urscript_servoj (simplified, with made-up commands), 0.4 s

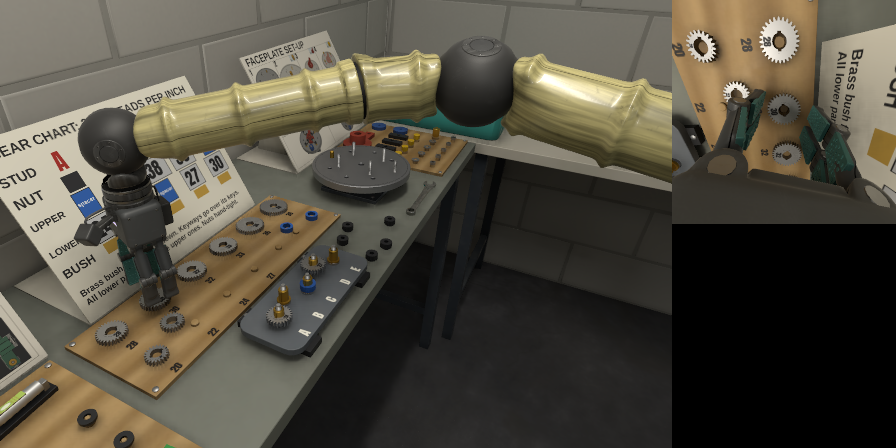R joints 97 3 73 54 -74 -81 -31, 927 125 43, 0 0 -100, 98 -18 0, 58. Torso joints 564. Camera 356 402 509, 51 -67 -53, -79 -61 1
servoj([1.7009, 0.0469, 1.2682, 0.9435, -1.2844, -1.4109, -0.5359])
rq_move(124)
set_torso([0.564])

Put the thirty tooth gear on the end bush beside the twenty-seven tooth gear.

servoj([1.6868, 0.0429, 1.2551, 0.9404, -1.2858, -1.3924, -0.5451])
